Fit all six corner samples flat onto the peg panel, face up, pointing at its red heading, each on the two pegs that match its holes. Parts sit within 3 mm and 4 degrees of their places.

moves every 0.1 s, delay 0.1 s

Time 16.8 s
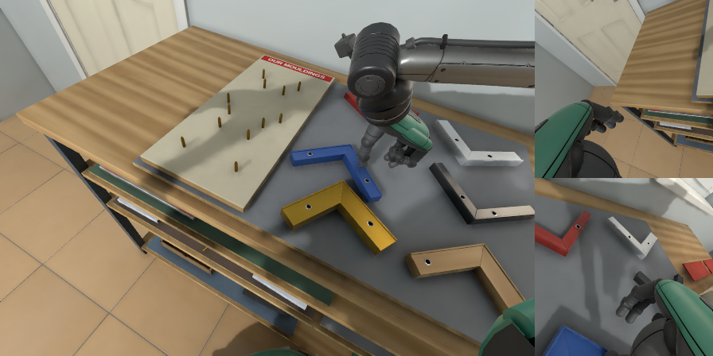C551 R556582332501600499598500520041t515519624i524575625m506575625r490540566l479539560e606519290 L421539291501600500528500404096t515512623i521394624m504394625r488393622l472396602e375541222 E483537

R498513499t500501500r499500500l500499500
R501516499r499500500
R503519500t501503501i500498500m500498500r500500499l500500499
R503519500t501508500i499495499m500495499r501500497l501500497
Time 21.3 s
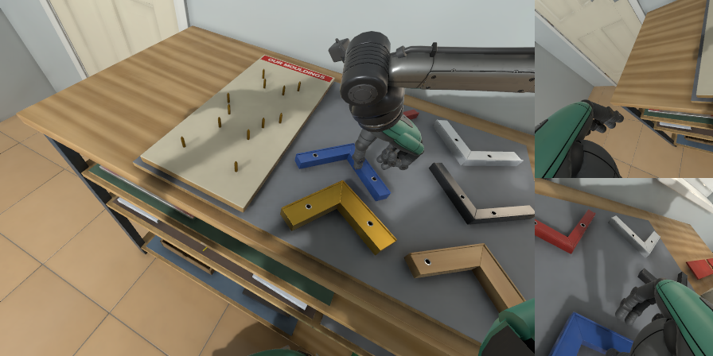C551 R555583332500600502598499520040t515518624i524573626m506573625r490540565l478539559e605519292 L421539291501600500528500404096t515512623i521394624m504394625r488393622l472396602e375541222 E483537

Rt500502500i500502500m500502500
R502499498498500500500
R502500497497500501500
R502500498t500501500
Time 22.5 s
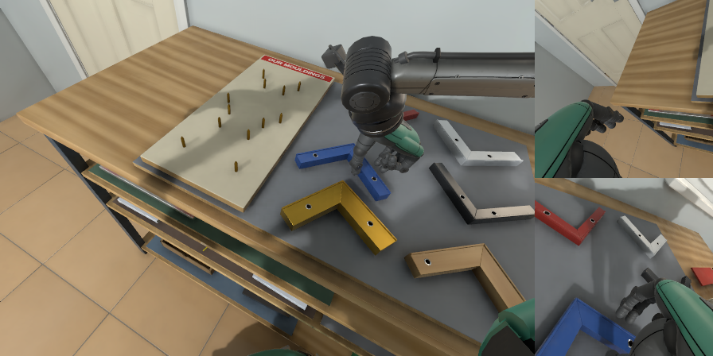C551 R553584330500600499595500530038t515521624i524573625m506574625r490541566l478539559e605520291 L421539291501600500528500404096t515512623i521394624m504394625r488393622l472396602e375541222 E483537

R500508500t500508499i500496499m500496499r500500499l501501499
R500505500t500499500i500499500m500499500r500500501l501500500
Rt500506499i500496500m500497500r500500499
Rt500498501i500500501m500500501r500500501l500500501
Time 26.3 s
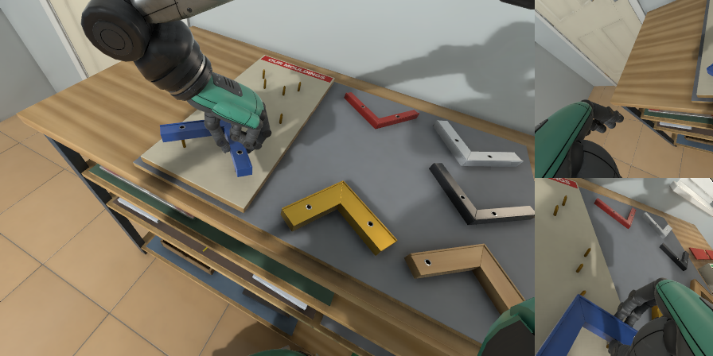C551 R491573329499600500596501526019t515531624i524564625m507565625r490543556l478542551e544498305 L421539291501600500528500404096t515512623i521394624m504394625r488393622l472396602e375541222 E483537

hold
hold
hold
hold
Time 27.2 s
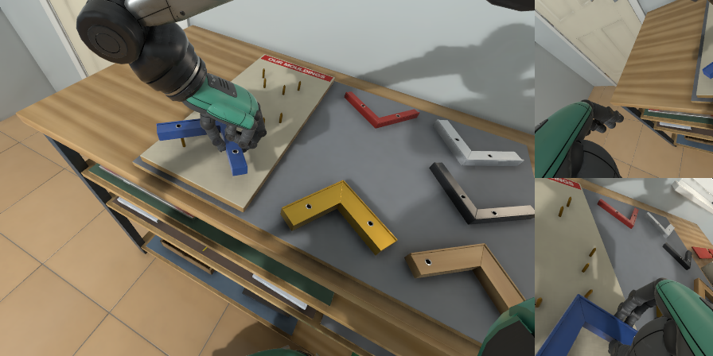C551 R490574331498600501596501526019t515531624i524564625m507565625r490543556l478542551e543498305 L421539291501600500528500404096t515512623i521394624m504394625r488393622l472396602e375541222 E483537

R501507500
R501508499
R500507500
R500504500
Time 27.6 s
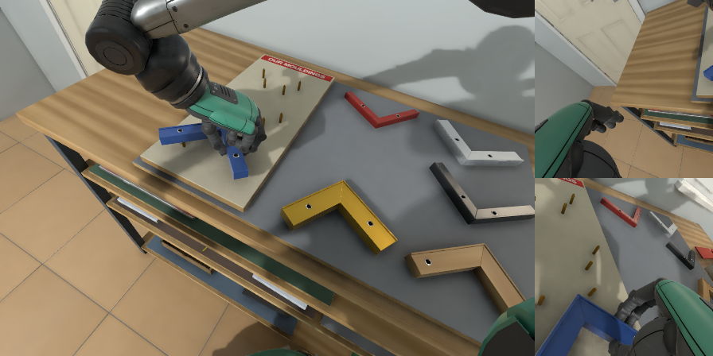C551 R490577331498600502596501527019t515531624i524564625m507565625r490543556l478542551e542499306 L421539291501600500528500404096t515512623i521394624m504394625r488393622l472396602e375541222 E483537

hold
hold
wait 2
R500505500
R500509500
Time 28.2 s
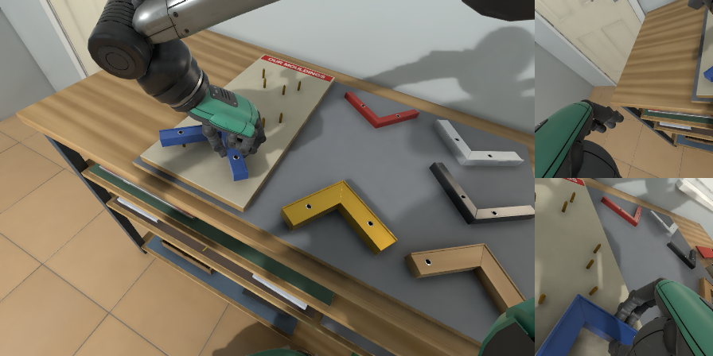C551 R490578331498600502596501527019t515531624i524564625m507565625r490543556l478542551e542500306 L421539291501600500528500404096t515512623i521394624m504394625r488393622l472396602e375541222 E483537

R500510499
R500508499t501513496i499493498m499494498
Rt500504499i500498499m500498499
R500501500t500499500i500501500m500501500
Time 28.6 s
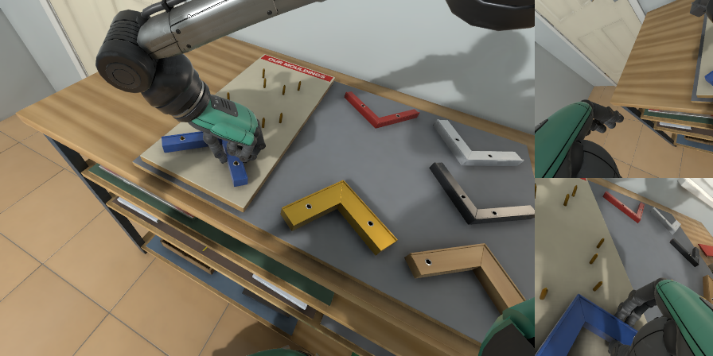C551 R490582331498600502596501527019t515530624i524565625m506565625r490543556l478542551e541502307 L421539291501600500528500404096t515512623i521394624m504394625r488393622l472396602e375541222 E483537

Rt500499500i500501500m500501500
Rt500499500i500501500m500501500
Ri500501500m500501500
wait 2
R500492500m500499500
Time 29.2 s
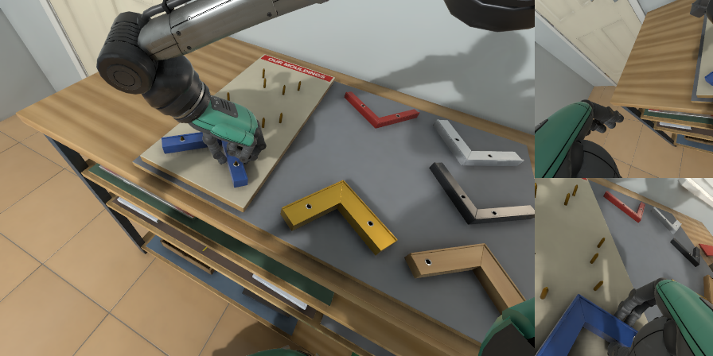C551 R490582331498600502596501527024t515528624i524567625m506567625r490543556l478542551e541502307 L421539291501600500528500404096t515512623i521394624m504394625r488393622l472396602e375541222 E483537

R500484500t500498500i500502500m500501500
R500477502500499500500t500491500i500509500m500507500r500498504l500499503
R502476503500497500500t500489500i500510500m500509500
R508482507500492500500r500498507l501498506e512487495
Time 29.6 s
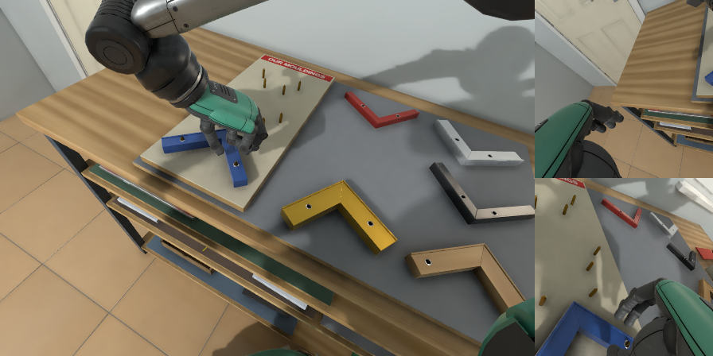C551 R490575332498600502596501528034t515523624i524572626m506571625r490542558l478541552e543500306 L421539291501600500528500404096t515512623i521394624m504394625r488393622l472396602e375541222 E483537

R517491511500485500500m500504500l501499503
R529497518500475500500r500500504
R540499522500467500500r500500502l500500502
R547499524500464500500r500500502
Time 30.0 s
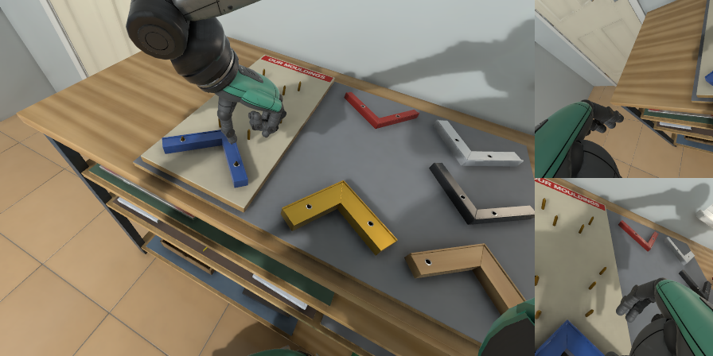C551 R499572337498600501585501553045t515517624i524577625m506577625r490541564l478540556e552495305 L421539291501600500528500404096t515512623i521394624m504394625r488393622l472396602e375541222 E483537

R549500524499463500500r500500502
R551500524500462500500l500500502e583528483
R554500523500462500500e587547476
R561500522500463500500l501500501e584552462
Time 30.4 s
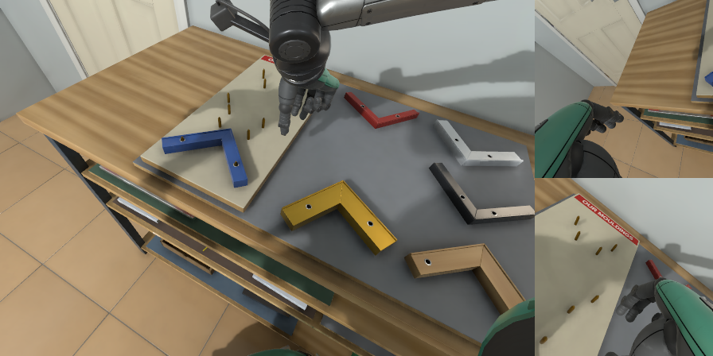C551 R519571347498600499545502589045t515517624i524577625m506577625r490540566l478539559e583500300 L421539291501600500528500404096t515512623i521394624m504394625r488393622l472396602e375541222 E483537

R565499521501463500500e573552450
R566498517501463500500e560551444
R567500514501463499500
R566500511501464499500
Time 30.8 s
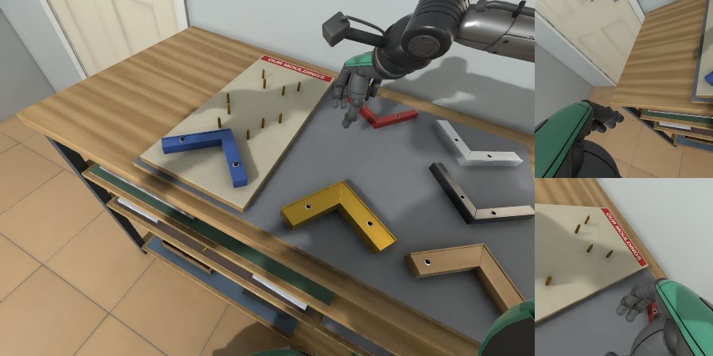C551 R546571355499600499493501600045t515517624i524577625m506577625r490541566l479540559e613521281 L421539291501600500528500404096t515512623i521394624m504394625r488393622l472396602e375541222 E483537

R563500508501464499500
R561499505500464499500
R559499504500463500500
R556500502500462500500
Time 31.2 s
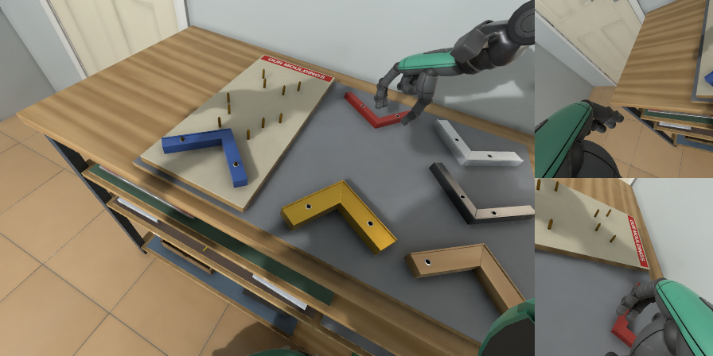C551 R572571358500600499445501584045t515517624i524577625m506577625r490541566l479540559e622533265 L421539291501600500528500404096t515512623i521394624m504394625r488393622l472396602e375541222 E483537

R553501501501462500500
R550504500501462500500
R547508499501462500500
R545512498501463500500
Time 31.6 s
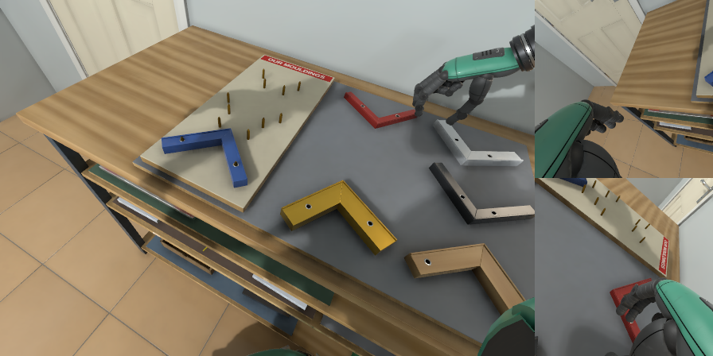C551 R594573358500600500410500543045t515517624i524577625m506577625r490541566l479540559e622532267 L421539291501600500528500404096t515512623i521394624m504394625r488393622l472396602e375541222 E483537

R541514498501466500500
R530513497500473499500
R519511497500481499500
R509507497500490499500
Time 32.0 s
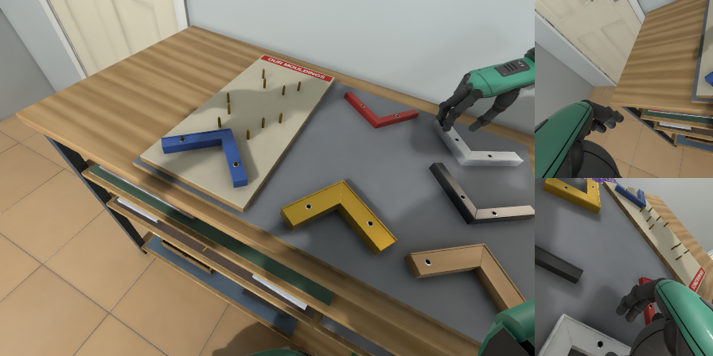C551 R609578357500600501400500501045t515517624i524577625m506577625r490541566l479540559e616527279 L421539291501600500528500404096t515512623i521394624m504394625r488393622l472396602e375541222 E483537

hold
hold
hold
R503507501t500501500i500498500m500498500
R504513501t500504500i499498500m500499500
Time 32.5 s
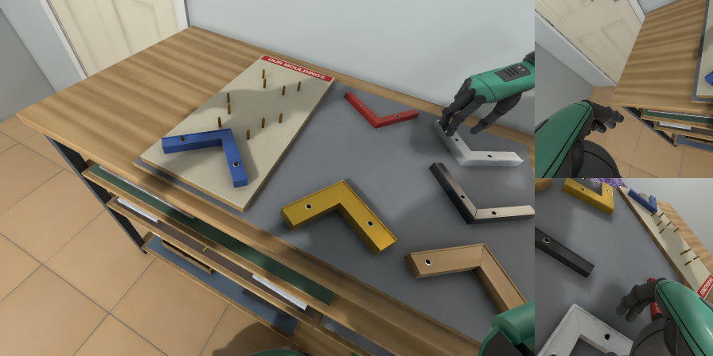C551 R610579356500600501400500496045t515517624i524577625m506577625r490541566l479540559e614527281 L421539291501600500528500404096t515512623i521394624m504394625r488393622l472396602e375541222 E483537

R503515501t500502500i500498500m500499500
R501513500t500502500i500498500m500499500
R500508499t500509499i500495499m500495499r500500498l500500499
Rt500499500i500499500m500500501r500499500l500499500
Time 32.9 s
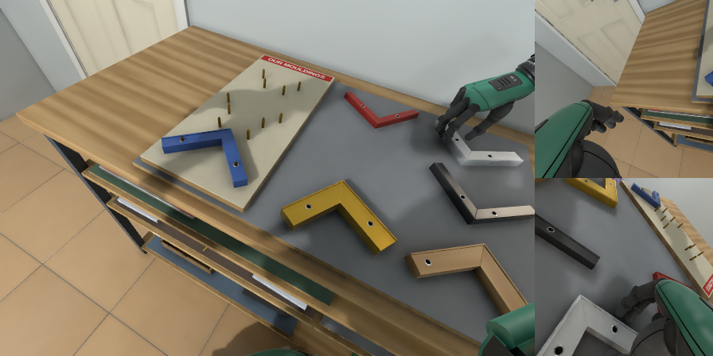C551 R612585357500600501400500496041t515519624i524575625m506575625r490541566l479540559e613528283 L421539291501600500528500404096t515512623i521394624m504394625r488393622l472396602e375541222 E483537

Rt500506499i499496499m500497499r500500499l500500499
Rt500499501i500499501m500499501r500500501l500500501
Rt500502500i500496500m500496500
Rt500502501i500496501m500496501
Rt500504500i500495500m500495500
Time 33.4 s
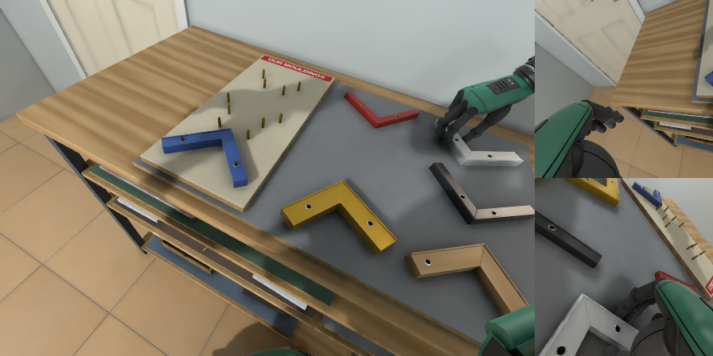C551 R612586356500600501400500496032t515524624i524570625m506572625r490540566l479539559e613529282 L421539291501600500528500404096t515512623i521394624m504394625r488393622l472396602e375541222 E483537

Ri500495500m500495500
Rt500501500m500495500
Rt500499500i500499500m500498500
Rt500508499i500496499m500498499r500500499l500500499
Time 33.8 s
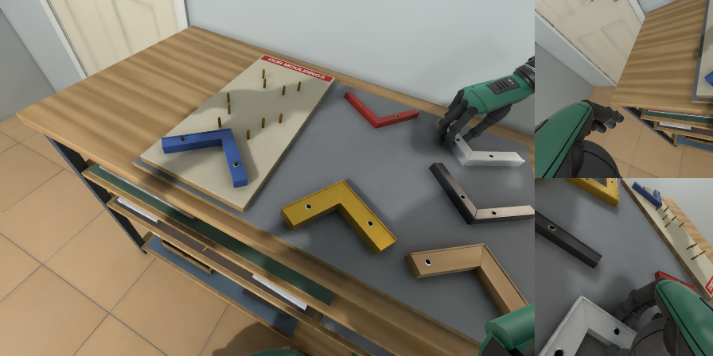C551 R612586356500600501400500496026t515525625i524566626m506566626r490540566l478539560e613529282 L421539291501600500528500404096t515512623i521394624m504394625r488393622l472396602e375541222 E483537

Rt501517496i499493498m500495498r500500497l501500497
Rt502522494i499490497m499492497
Rm499491496r500500497l501501497
Rt502521494i498488497m499490496r500500497l501500498
Rl500500498
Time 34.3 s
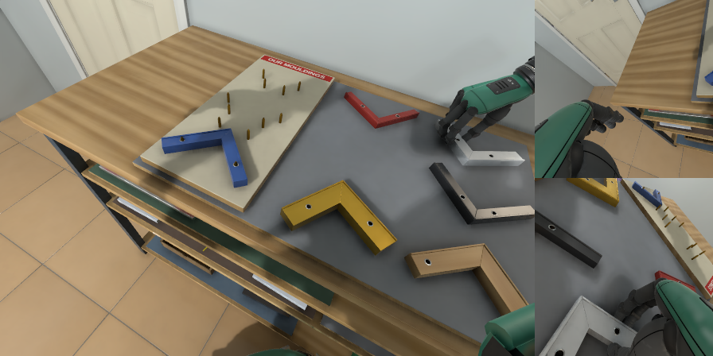C551 R612586356500600501400500496023t515527624i524565626m506566625r490540563l479540557e613529282 L421539291501600500528500404096t515512623i521394624m504394625r488393622l472396602e375541222 E483537

Rr500500497l500500498
hold
R500499500r500501497l500501498
R500494500
R500487500
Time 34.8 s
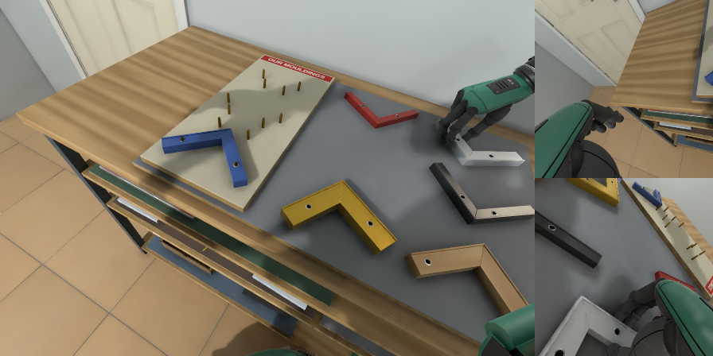C551 R612586356500600501400500496023t515527625i523565626m506565625r490540559l479540553e613529282 L421539291501600500528500404096t515512623i521394624m504394625r488393622l472396602e375541222 E483537

R499480500500501500500r500501498l500501498
R496476499500503500500
R488474499500509500500
R478477497500515500500r499502499
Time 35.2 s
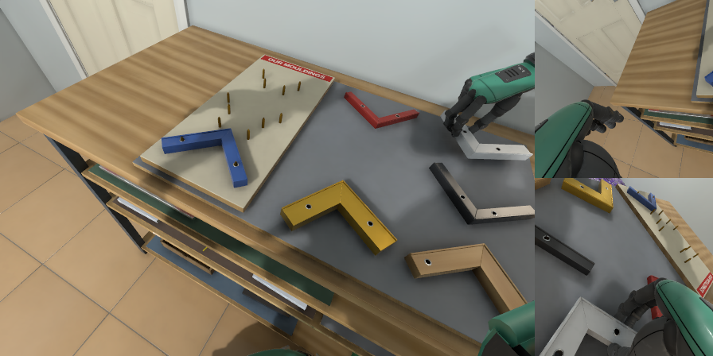C551 R611579356500600501400500498023t515527625i523565626m506565625r490541557l478541551e614527281 L421539291501600500528500404096t515512623i521394624m504394625r488393622l472396602e375541222 E483537

R466485496499524499500
R455492495499532499500
R450496495500537500500
R448498494501538501500e510517470
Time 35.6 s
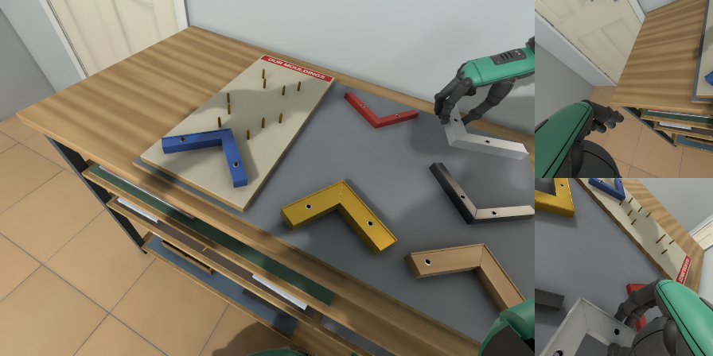C551 R598572355502600500405502530023t515527625i523565626m506565625r490543556l478542551e621531269 L421539291501600500528500404096t515512623i521394624m504394625r488393622l472396602e375541222 E483537

R448500494500538501500e505515479
R448500494500537501500
R448499494500537500500
R448501493500537500500
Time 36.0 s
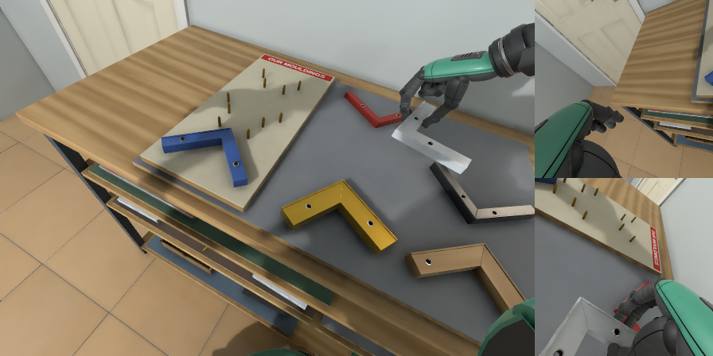C551 R577571353501600499433501575023t515527625i523565626m506565625r489543556l478542551e624536260 L421539291501600500528500404096t515512623i521394624m504394625r488393622l472396602e375541223 E483537

R448500495500537501500
R449500495500538501500
R450500495500538501500
R450499495501538501500e470470553
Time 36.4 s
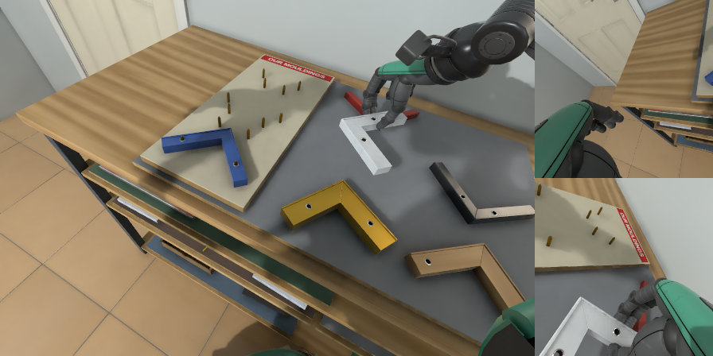C551 R555572351501600498480502598023t515527625i523565626m506565625r489543556l478542551e621531269 L421539291500600500528500404096t515512623i521394624m504394625r488393622l472396602e375541223 E483537

R449499495500538500500e456464557
R449499495500538500500e445463558
R450501495500538500500
R449499495500537500500
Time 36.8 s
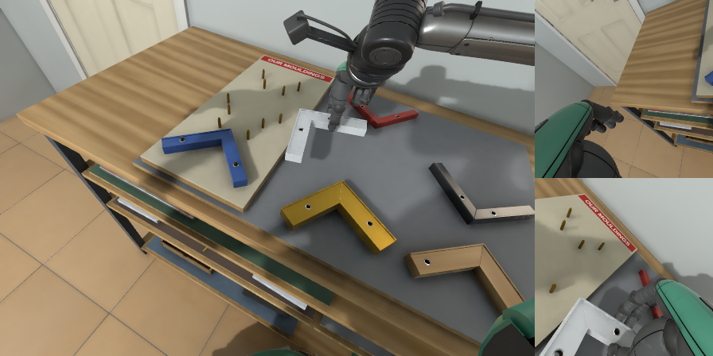C551 R534572349499600499534501594023t515527625i523565626m506565625r489543556l478542551e604518292 L421539291500600500528500404096t515512623i521394624m504394625r488393622l472396602e375541223 E483537

R449500495500537500500
R449500494500537500500e424487529
R451503494500535500500e424483518
R454504495501532500500e429481506 Le499499498
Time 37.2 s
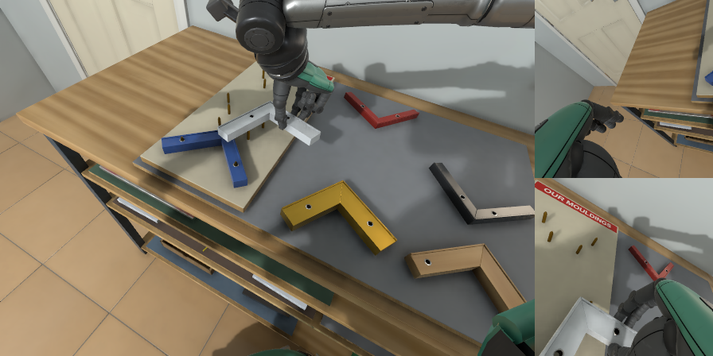C551 R513572347499600499577501564023t515527625i523565626m506565625r489543556l478542551e574511308 L421539291500600500528500404096t515512623i521394624m504394625r488393622l472396602e375541222 E483537

R465506496501525500500e443488501
R477506497501517501500e465498500
R489503499500509501500e484501500
R497502499
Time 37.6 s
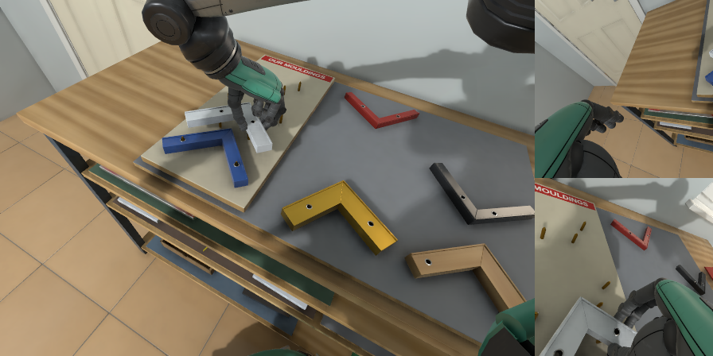C551 R498574346499600501595501531023t515527625i523565626m506565625r489543556l478542551e551506310 L421539291501600500528500404096t515512623i521394624m504394625r488393622l472396602e375541222 E483537

hold
hold
R500498500502499500500
R500498500504499500500
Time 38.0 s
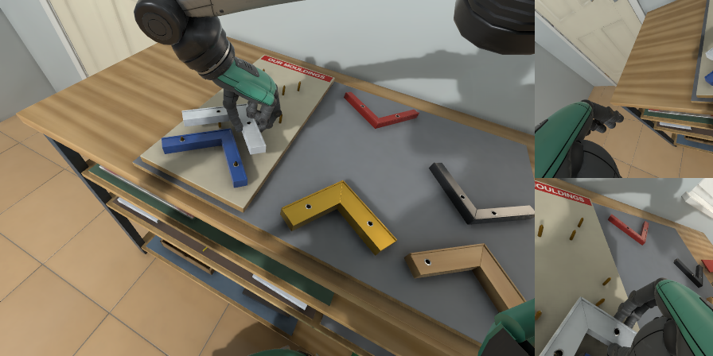C551 R497575346499600501596501528023t515527625i523565626m506565625r489543556l478542551e549507310 L421539291501600500528500404096t515512623i521394624m504394625r488393622l472396602e375541222 E483537

R501501500
R501504500
R500506500t502521493i499488496m500491497
R500506500
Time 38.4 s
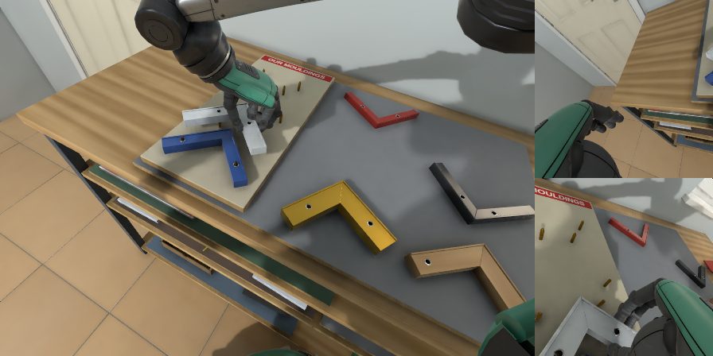C551 R497575346499600504596500529023t515527625i523565626m506565625r489543556l478542551e550506310 L421539291501600500528500404096t515512623i521394624m504394625r488393622l472396602e375541222 E483537

R500504500
hold
hold
hold
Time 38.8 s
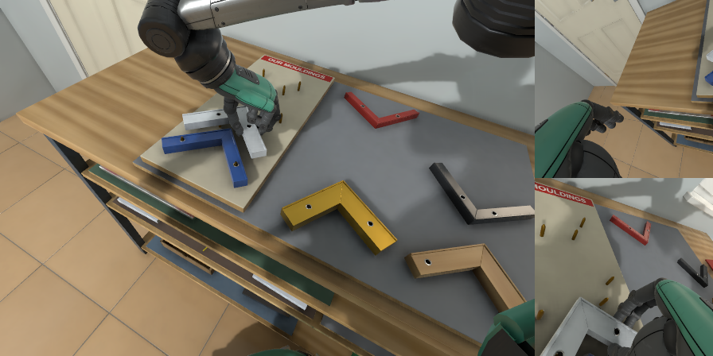C551 R497577346499600504596500529023t515527624i524564626m506565625r489543556l478542551e550507310 L421539291501600500528500404096t515512623i521394624m504394625r488393622l472396602e375541222 E483537

R500505499
R500510499
R500511499
R500509500t501516496i498491498m500493498
Rt500505499i499497499m500498499
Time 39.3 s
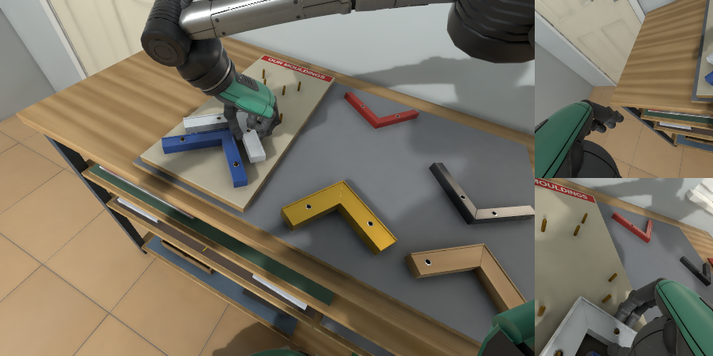C551 R497580346499600504596500529023t515527624i524565626m506565625r489543556l478542551e549509311 L421539291501600500528500404096t515512623i521394624m504394625r488393622l472396602e375541222 E483537

R501501500t500499500i500501500m500501500
Rt500499500m500501500
Rt500498500i500501500m500502500
Rt500498500i500502500m500502500
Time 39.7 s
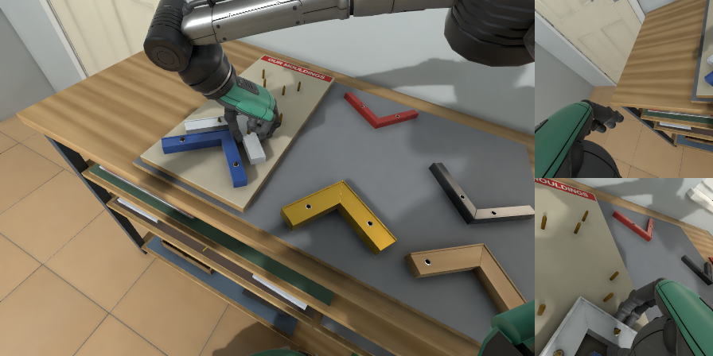C551 R497582346499600504596500529026t515526624i524566626m506567625r489543556l478542551e549510311 L421539291501600500528500404096t515512623i521394624m504394625r488393622l472396602e375541222 E483537

Rt500497500i500503500m500502500
R500500500i500502500
R500493500t500496500
R500485500t500494500i500502500m500502500
R501477499500499500500t500493500i500505500m500504500r500498504l500499504
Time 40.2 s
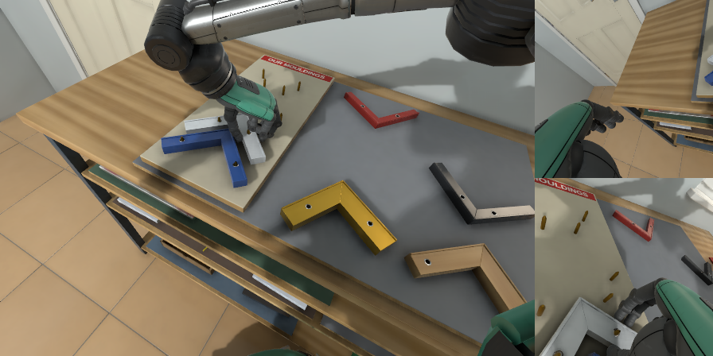C551 R497581346498600504596500529030t515524624i524569626m507569625r489543556l478542551e549509311 L421539291501600500528500404096t515512623i521394624m504394625r488393622l472396602e375541222 E483537

R504476498500497500500t500497500i500504500r500499503l500499503e508486495
R509482497500491500500t500501500r500498506l501498506e515486495
R517491496500485500500t500502500r500499504l501499503e526489495
R527497495500477500500r500500504l500500503e542491493
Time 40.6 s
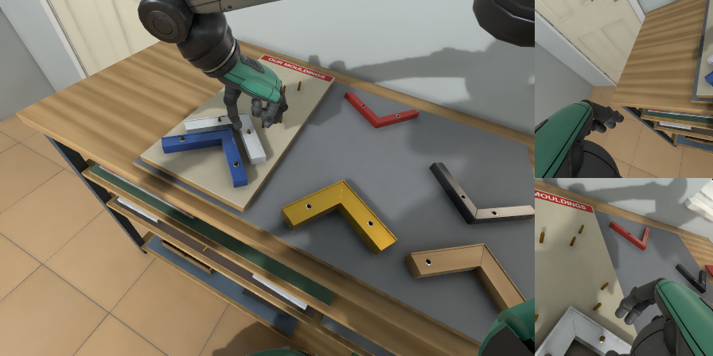C551 R499572345498600504594500535039t515519624i524573626m507573625r490541560l478540555e553504309 L421539291501600500528500404096t515512623i521394624m504394625r488393622l472396602e375541222 E483537

R536499492499470500500r500500502l500500502e555494489
R539499491499466500500r500500502e564497483
R540500490499466500500r500500502l501500501e565504478
R539500490499466499500r500500502l501500501e567511472
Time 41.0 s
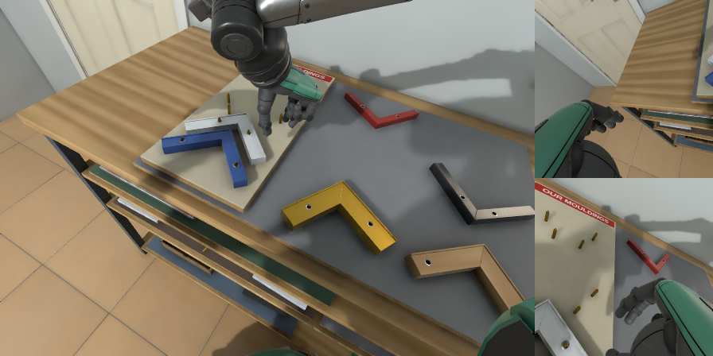C551 R512572342497600502573501569038t515521624i524573626m507573626r490541564l478539558e575502304 L421539291501600500528500404096t515512623i521394624m504394625r488393622l472396602e375541222 E483537

R537499491500465500500e570525466
R537499493500465500500r500499501e568538460
R538499496500466500500e562546453
R539500499500466499500e553551448
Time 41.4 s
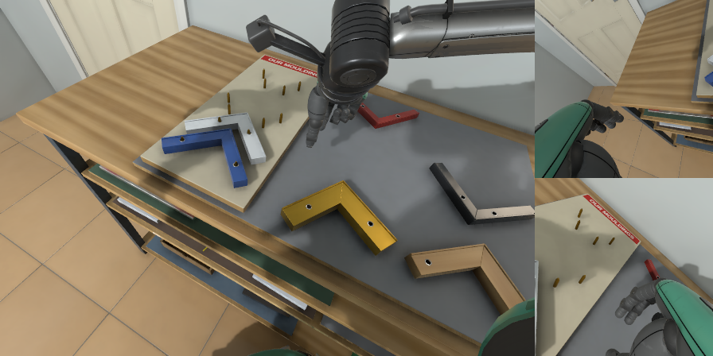C551 R528571339497600501531500595038t515521624i524573626m507573626r490541566l479539559e603511290 L421539291501600500528500404096t515512623i521394624m504394625r488393622l472396602e375541222 E483537

R540500501500466499500
R541500495500465499500
R542499488500465499500
R541499483500465499500
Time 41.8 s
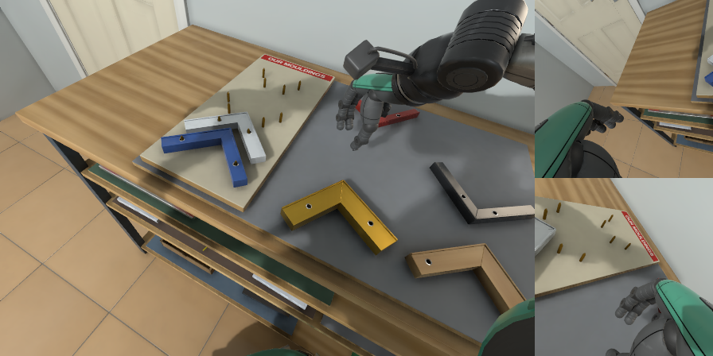C551 R544571337498600499482501598038t515521624i524573626m507573626r490540566l479539559e621532267 L421539291501600500528500404096t515512623i521394624m504394625r488393622l472396602e375541222 E483537

R540499482500465500500
R539500483500465500500
R539500485501465499500e498520476
R539500488501465499500e497514489
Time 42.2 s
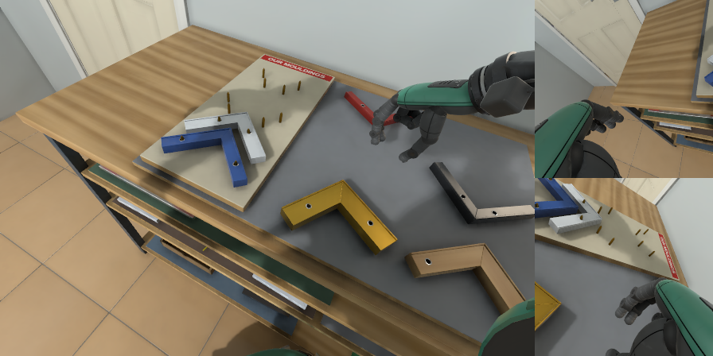C551 R561571330499600499437500578038t515521624i524573626m507573626r490540566l479539559e625546247 L421539291501600500528500404096t515512623i521394624m504394625r488393622l472396602e375541222 E483537

R539501490500465499500e498507498
R539505490499465499500e500500502
R539509490499465499500e500498507
R538513491500466499500
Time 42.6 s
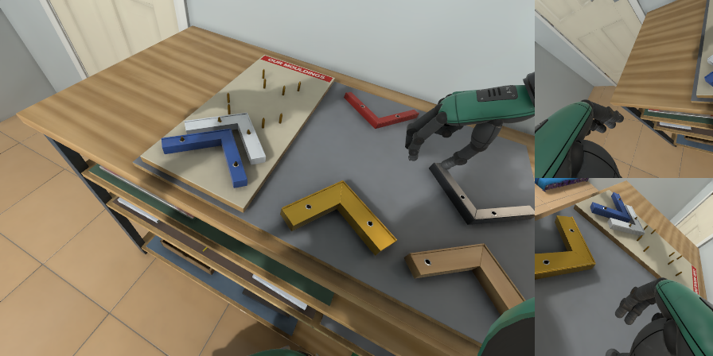C551 R577572326500600501408499538038t515521624i524573626m507573626r490540566l479539559e624551244 L421539291501600500528500404096t515512623i521394624m504394625r488393622l472396602e375541222 E483537

R535514492500468499500
R527513493499475499500
R518510495499483499500e502489507
R509506498e502490503
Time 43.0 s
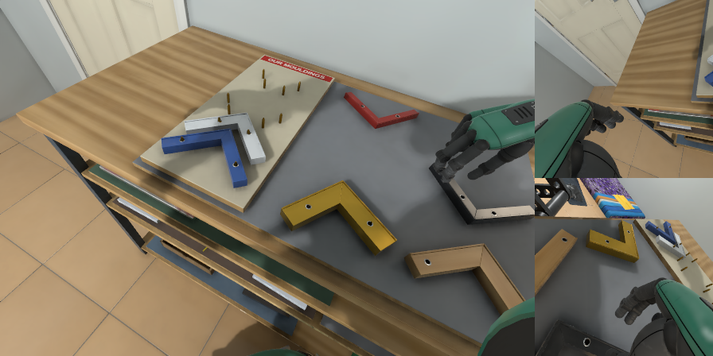C551 R591578322499600501400499496038t515521624i524573626m507573626r490540566l479539559e624549247 L421539291501600500528500404096t515512623i521394624m504394625r488393622l472396602e375541222 E483537

R504502499500497499500
hold
R500500500
R500501501t500502500i500498499m500498500
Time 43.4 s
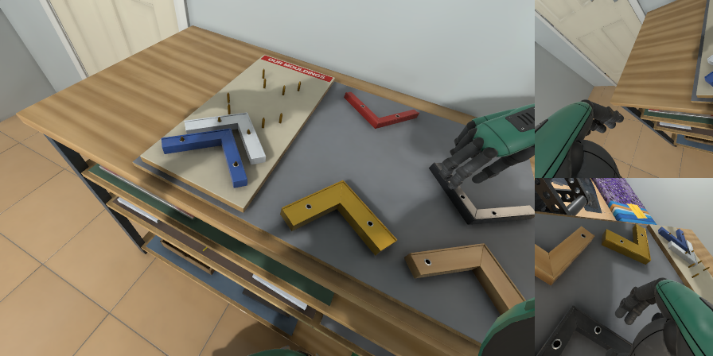C551 R593579321500600501401500488038t515521624i524573626m507573626r490540566l479539559e625546247 L421539291501600500528500404096t515512623i521394624m504394625r488393622l472396602e375541222 E483537

R501509501t500504499i500496499m500497499r500500499
R501517501t500502500m500498500r501500500
R501518501t500501500i500499500m500499500
R501514501t501508499i499497500m500496499r500500499l500500499
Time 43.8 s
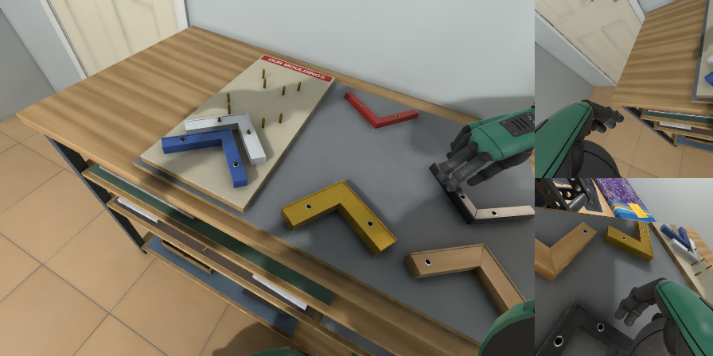C551 R594583322500600501401500488032t515523624i524570625m507571625r490540566l479539559e625546247 L421539291501600500528500404096t515512623i521394624m504394625r488393622l472396602e375541222 E483537

R501508500t500499500i500501500m500499500r499500500l500500501
Rt500506499i500497499m500496499r499500499l500500499
Rt499498501i500500501m500500501r500500501l500500501
Rt500504500i500498500m500499500r500500499l501500500
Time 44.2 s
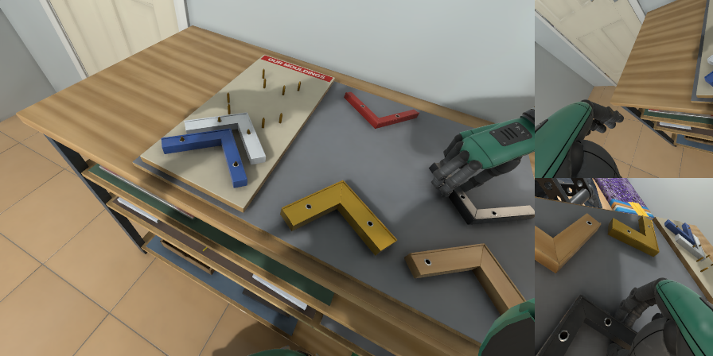C551 R594587322500600501401500488026t515527623i524568625m507567625r490540565l479539559e625546247 L421539291501600500528500404096t515512623i521394624m504394625r488393622l472396602e375541222 E483537

Rt500499501i500500501m500499501r500500501l500500501
Rt500504500i500495500m500495500
hold
Rt500504500i500494500m500495500
Rt500503500i500494500m500495500
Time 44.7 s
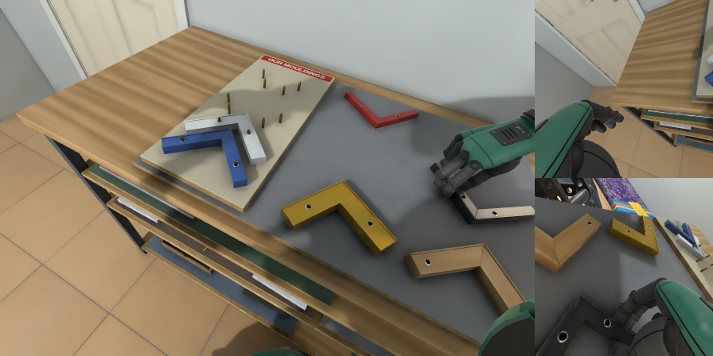C551 R594587322500600501401500488019t515530624i524564626m507564625r490540566l478539560e625546247 L421539291501600500528500404096t515512623i521394624m504394625r488393622l472396602e375541222 E483537

Rt500499500i500494500m499500500
Rt500505499i500497499m500497499r500500499
R500500500t501514496i499495497m500495497r500500497l501500498
Rt502521493i498492497m500491496
